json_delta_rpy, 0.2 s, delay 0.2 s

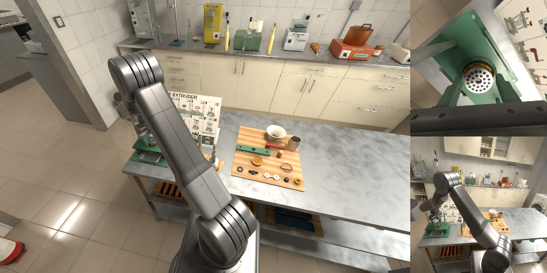R 457 448 107, 0 0 -100, 87 -49 0, 60. Base. Head 13 45. Camera -89 22 762, 69 16 -71, 23 -97 0

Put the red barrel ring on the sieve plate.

{"arm": {"position": {"x": 5.7, "y": -0.1, "z": 25.1}}}
